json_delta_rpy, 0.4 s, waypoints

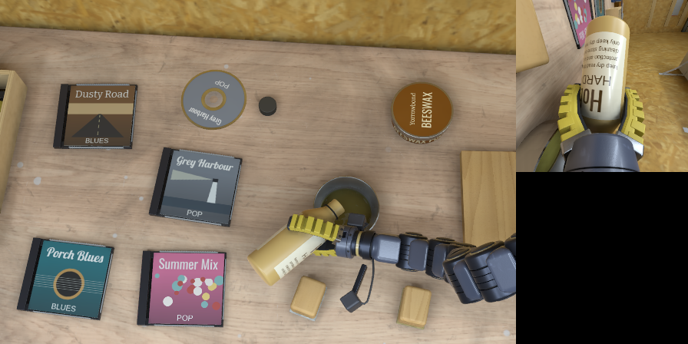R 55 537 89, 14 97 -22, 18 19 96, 55. Camera -281 489 1310, 33 10 -94, 10 -99 -7

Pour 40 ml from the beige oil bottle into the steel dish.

{"arm": {"position": {"x": 0.0, "y": 0.0, "z": 0.3}, "grip": 0.48}}
